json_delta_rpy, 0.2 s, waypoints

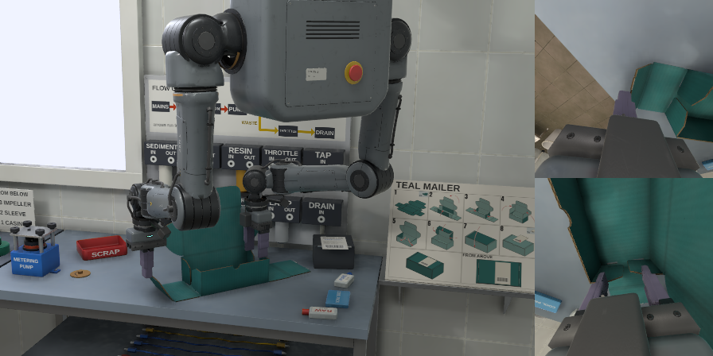R 394 -112 82, 1 -1 -100, 100 3 1, 61. L 405 218 72, 0 1 -100, -1 -100 -1, 0. Base. Camera -1215 853 731, 83 -51 -23, -53 -85 1

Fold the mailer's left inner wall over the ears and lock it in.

{"right": {"position": {"x": -5.8, "y": -0.5, "z": -9.2}, "rotation": {"roll": 0.3, "pitch": 0.2, "yaw": 0.0}, "grip": 0.66}, "left": {"position": {"x": -2.6, "y": -20.6, "z": 3.0}, "rotation": {"roll": -0.4, "pitch": 0.0, "yaw": 0.0}}, "base": {"forward": -0.1, "left": 0.0, "turn_left": 0.0}}
